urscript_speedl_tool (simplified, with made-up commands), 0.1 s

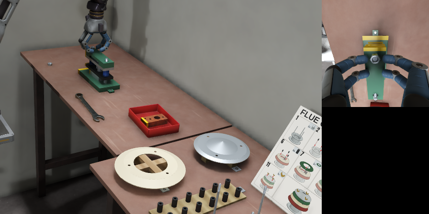R -216 669 1789, -1 100 0, 83 1 56, 28, tips 18 -22 131, 18 22 130, -18 22 130, -18 -22 130. Camera 1650, 5 45 89, 99 -10 0

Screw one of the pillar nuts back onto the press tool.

speedl(in_tool([0.006, 0.044, 0.000, 0.02, -0.01, -2.12]), a=5)
rq_move(197)
set_thumb([0.000, 0.000, 0.000])
set_index([0.000, 0.000, 0.000])
set_middle([0.000, 0.000, 0.000])
set_ring([0.000, 0.000, 0.000])
